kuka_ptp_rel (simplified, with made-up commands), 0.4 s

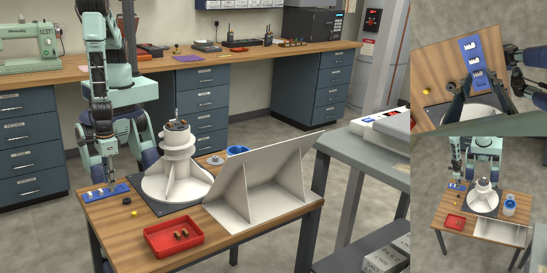R joints 35 50 0 130 -10 0 73, 303 -194 44, 1 -1 -100, -99 14 -1, 40. Torso joints 402. Base. Camera 1421 -655 737, -71 58 -40, 63 77 1

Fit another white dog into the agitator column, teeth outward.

PTP_REL {A1 -0.69, A2 2.21, A3 -0.21, A4 -1.14, A5 0.43, A6 -1.09, A7 0.14}
